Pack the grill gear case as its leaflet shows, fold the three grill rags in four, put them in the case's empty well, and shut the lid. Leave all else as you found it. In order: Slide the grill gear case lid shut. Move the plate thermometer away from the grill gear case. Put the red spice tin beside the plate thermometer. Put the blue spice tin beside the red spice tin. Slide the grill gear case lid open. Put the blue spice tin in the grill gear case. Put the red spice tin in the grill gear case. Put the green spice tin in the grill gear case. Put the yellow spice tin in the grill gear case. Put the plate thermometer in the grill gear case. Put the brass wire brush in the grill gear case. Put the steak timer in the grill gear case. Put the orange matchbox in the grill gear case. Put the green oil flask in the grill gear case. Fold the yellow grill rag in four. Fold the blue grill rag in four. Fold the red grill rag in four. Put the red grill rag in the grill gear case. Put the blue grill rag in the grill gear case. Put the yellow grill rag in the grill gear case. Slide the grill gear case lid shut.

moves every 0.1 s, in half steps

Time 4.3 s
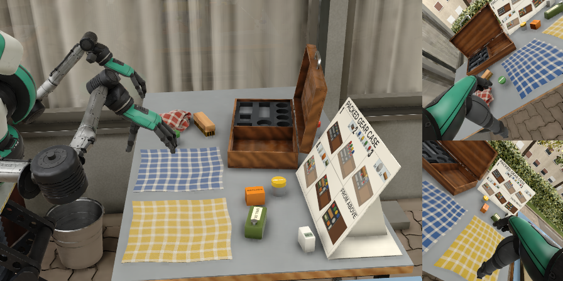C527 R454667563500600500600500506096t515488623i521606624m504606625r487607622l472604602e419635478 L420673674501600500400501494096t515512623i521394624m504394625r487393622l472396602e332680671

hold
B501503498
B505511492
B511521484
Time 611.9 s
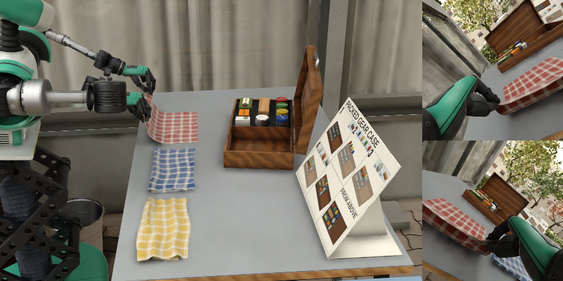C527 R435698679541591502591459505000t514539625i523551626m507552626r490543556l478542551e422644600 L433695738541591502409541494000t513459625i524452625m506450625r490457556l478458551e318639776

R538498501500500511500 L540498500498500510500
R542500501500500513500 L545498499500500511500
R542500501500500513500 L545500499500500511500
R540502500500500511500e499492485 L545500499500500511500
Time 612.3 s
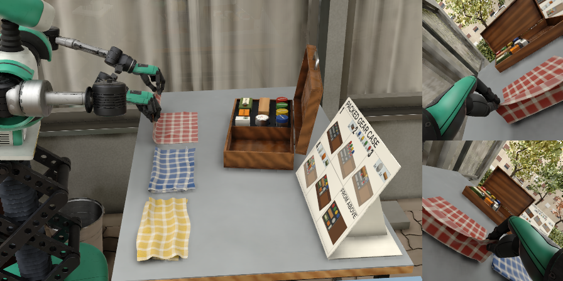C527 R443698679533595502594467505000t514539625i523551626m507552626r490543556l478542551e423643596 L442695738534594502406534494000t513459625i524452625m506450625r490457556l478458551e327648776

R540504500500500511500 L542502501498500510500
R540506500498498510500 L542506501498500510500
R539512499498498512500 L540512500500500511500e550526491
R538514501500500511500 L541514498500500511500
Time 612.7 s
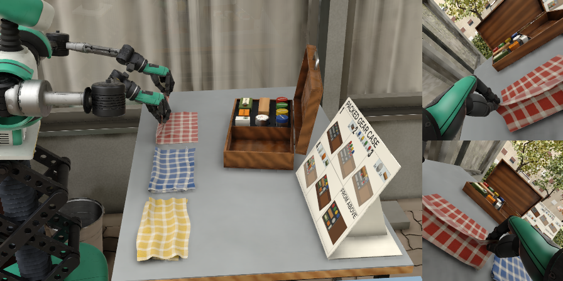C527 R451701679525597501597475506000t514539625i523551626m507552626r490543556l478542551e422643594 L451697738526596502404526494000t513459625i524452625m506450626r490457556l478458551e336655774

R538516501500500511500 L540516500500500511500
R538514501500500511500e499500497 L540518500498500510500
R536516500500500511500 L540518500498500510500
R536516500500500511500 L538516501500500511500
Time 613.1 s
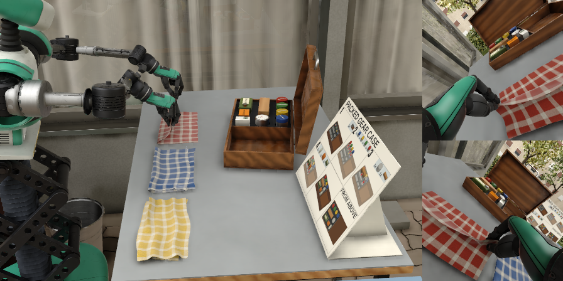C527 R458704679517599501598483506000t514539625i523551626m507552626r490543556l478542551e422644593 L459701738518598500402518494000t513459625i524452625m506450626r490457556l478458551e346659771

R536518500498500510500 L539518499500500511500
R536516500498500510500 L539518499500500511500
R532518501500500511500 L538520501500500511500
R528520500500500511500 L533522502500500511500
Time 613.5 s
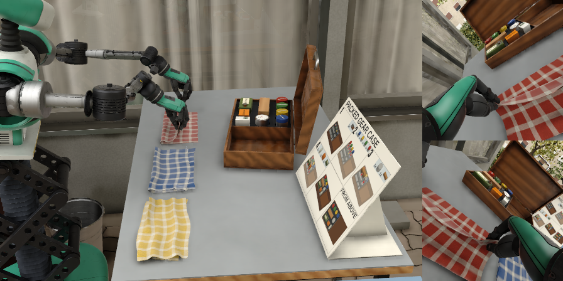C527 R465708679509600500599491506000t514539625i524551626m507552626r490543556l478542551e422646594 L466705739510599500401510494000t513459625i524452625m506450626r490457556l478458551e356663767

R522520499501500509500 L528520500499500508500
R517516500501500509500 L522520499499500508500
R513516500499500508500 L519520501501500509500
R513518500499500508500 L519520501501500509500
